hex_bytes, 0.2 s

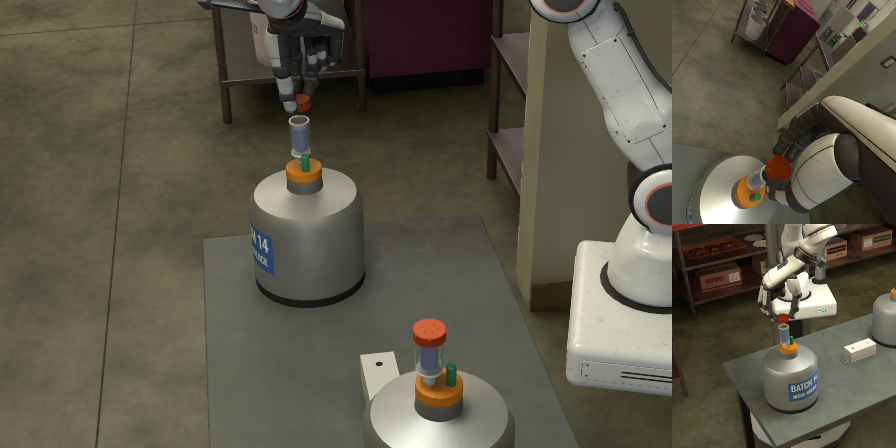R -98 812 1673, 0 100 -1, 28 1 96, 35, tips 21 38 177, 33 94 178, 9 95 178, -14 59 85, -31 57 77. Base. Camera 1946, -2 54 84, 100 4 0

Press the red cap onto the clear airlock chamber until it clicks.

7F57FB806800800800D99800800800800800800800800800800800800800800800800800800
